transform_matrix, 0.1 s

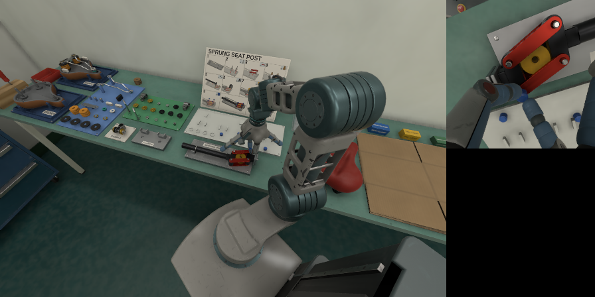R 281 -280 854, 0 0 -100, 84 -54 0, 9, tips 0 -11 158, 124 0 139, 0 17 158, -124 0 139. Camera -3 115 1463, 47 -39 -79, -64 -77 0
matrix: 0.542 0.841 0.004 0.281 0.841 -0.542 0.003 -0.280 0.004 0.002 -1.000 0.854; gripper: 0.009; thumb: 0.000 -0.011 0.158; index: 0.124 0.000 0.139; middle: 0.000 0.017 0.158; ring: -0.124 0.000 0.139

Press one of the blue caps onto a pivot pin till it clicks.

matrix: 0.541 0.841 0.004 0.281 0.841 -0.541 0.003 -0.280 0.004 0.002 -1.000 0.854; gripper: 0.000; thumb: 0.000 0.017 0.138; index: 0.117 0.000 0.145; middle: 0.000 -0.024 0.126; ring: -0.117 0.000 0.144
